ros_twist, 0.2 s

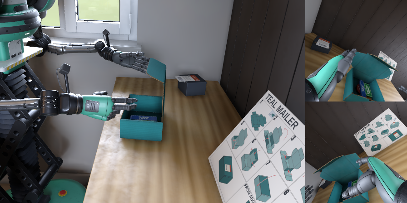R 471 -162 1024, 30 91 -28, 95 -31 2, 96, tips 24 -8 125, 24 109 123, 7 108 125, -10 40 67, -22 39 60. L 452 166 1024, 40 -87 -28, -91 -41 -4, 29, tips 56 -104 74, 27 -143 97, 4 -153 102, -18 -145 98, -40 -123 85. Base. Camera 678 -978 1419, -10 90 -43, 99 13 5

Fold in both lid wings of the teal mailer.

right_twist: {linear: {x: 0.000, y: 0.000, z: 0.000}, angular: {x: 0.00, y: 0.00, z: 0.00}}
right_gripper: {position: 0.059}
right_thumb: {thumb_x: 0.145, thumb_y: 0.308, thumb_z: -0.157}
right_index: {index_x: 0.006, index_y: 0.096, index_z: -0.074}
right_middle: {middle_x: -0.010, middle_y: 0.131, middle_z: -0.059}
right_ring: {ring_x: -0.035, ring_y: 0.259, ring_z: 0.254}
right_little: {little_x: -0.035, little_y: 0.110, little_z: 0.196}
left_twist: {linear: {x: 0.000, y: 0.000, z: 0.000}, angular: {x: 0.00, y: 0.00, z: 0.00}}
left_gripper: {position: 0.030}
left_thumb: {thumb_x: 0.000, thumb_y: 0.000, thumb_z: 0.000}
left_index: {index_x: 0.000, index_y: 0.000, index_z: 0.000}
left_middle: {middle_x: 0.000, middle_y: 0.000, middle_z: 0.000}
left_ring: {ring_x: 0.000, ring_y: 0.000, ring_z: 0.000}
left_little: {little_x: 0.000, little_y: 0.000, little_z: 0.000}
cmd_vel: {linear: {x: 0.000, y: 0.000}, angular: {z: 0.00}}
